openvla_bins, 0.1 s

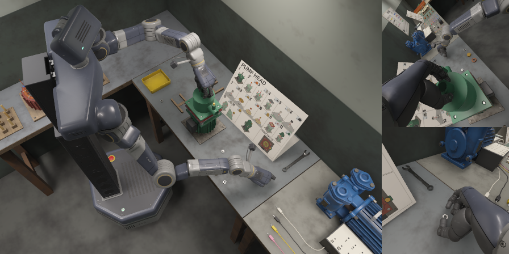R 344 220 1544, 25 13 96, 87 40 -28, 13, tips 17 27 107, 17 66 108, 7 44 75, -10 40 66, -21 39 59. L 56 -154 1472, 3 51 86, -58 -69 44, 25, tips 14 -26 124, 23 -65 125, 5 -67 125, -10 -43 56, -22 -42 51. Base. Camera 1466, -3 -52 -86

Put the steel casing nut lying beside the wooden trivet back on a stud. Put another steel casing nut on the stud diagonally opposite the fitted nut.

128 128 128 128 128 128 35 128 128 128 128 128 128 128 128 128 128 128 128 128 128 128 128 129 132 128 128 128 25 128 128 128 128 128 128 128 128 128 128 128 128 128 128 128 128 128 128
